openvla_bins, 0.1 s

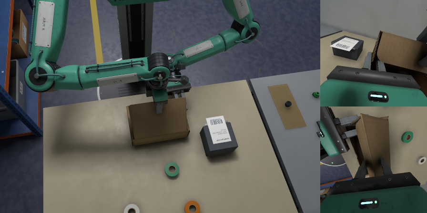R -9 -6 1032, -2 59 81, 20 79 -58, 42. L 92 7 1090, 25 91 -32, -96 19 -22, 14. Base. Camera 1860, 6 -45 -89

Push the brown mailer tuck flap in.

128 128 128 128 128 128 95 126 120 131 128 128 127 33 128 128 128
